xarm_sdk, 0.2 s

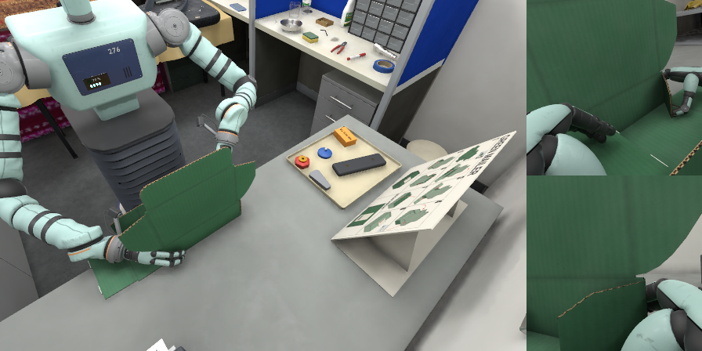R 598 -102 838, 14 84 -52, 95 4 32, 54, tips 17 6 101, 18 72 105, 3 72 105. L 505 67 887, -8 -57 -82, -94 31 -12, 81, tips 14 7 103, 18 -87 105, 3 -91 105. Base. Camera 969 -150 1484, -49 44 -75, 65 76 3
right.set_servo_cartesian([598.1, -101.8, 838.2, 148.7, -52.5, 118.1])
right.set_gripper_position(570)
right.move_thumb(16.7, 5.6, 101.0)
right.move_index(17.8, 72.4, 105.3)
right.move_middle(3.3, 72.1, 104.8)
left.set_servo_cartesian([505.4, 67.3, 887.3, -171.8, -34.0, -112.9])
left.set_gripper_position(850)
left.move_thumb(13.6, 7.0, 103.0)
left.move_index(18.0, -87.3, 104.9)
left.move_middle(3.4, -90.6, 105.0)
base.move(0.0, 0.0, 0.0)

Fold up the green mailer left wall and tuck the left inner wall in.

right.set_servo_cartesian([598.2, -102.9, 829.4, 148.0, -51.1, 118.8])
right.set_gripper_position(624)
right.move_thumb(-11.6, 0.4, 95.9)
right.move_index(18.0, 71.7, 105.4)
right.move_middle(3.3, 72.2, 104.9)
left.set_servo_cartesian([507.3, 67.3, 885.2, -172.2, -34.1, -112.6])
left.set_gripper_position(716)
left.move_thumb(11.5, 5.0, 102.9)
left.move_index(17.8, -88.3, 104.6)
left.move_middle(1.4, -84.6, 106.0)
base.move(-0.2, 0.0, 0.0)
